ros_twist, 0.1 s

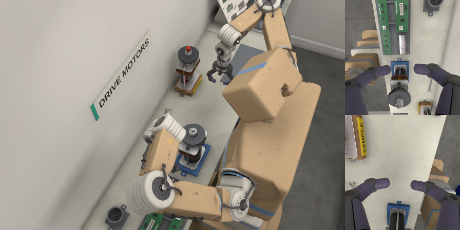R 281 -346 172, 0 1 -100, -100 -7 0, 34, tips 0 -29 133, 0 21 129. L 295 215 315, 0 0 -100, 100 1 0, 37, tips 0 27 130, 0 -27 130. Base. Camera 4 624 1388, 28 -49 -83, -89 -45 -4

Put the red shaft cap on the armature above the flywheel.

right_twist: {linear: {x: -0.004, y: -0.270, z: -0.071}, angular: {x: -0.06, y: -0.02, z: 0.16}}
right_gripper: {position: 0.033}
right_thumb: {thumb_x: 0.000, thumb_y: 0.000, thumb_z: 0.000}
right_index: {index_x: 0.000, index_y: 0.005, index_z: -0.012}
left_twist: {linear: {x: 0.000, y: 0.000, z: 0.000}, angular: {x: 0.00, y: 0.00, z: 0.00}}
left_gripper: {position: 0.037}
left_thumb: {thumb_x: 0.000, thumb_y: 0.000, thumb_z: 0.000}
left_index: {index_x: 0.000, index_y: 0.000, index_z: 0.000}
cmd_vel: {linear: {x: 0.000, y: 0.000}, angular: {z: 0.00}}
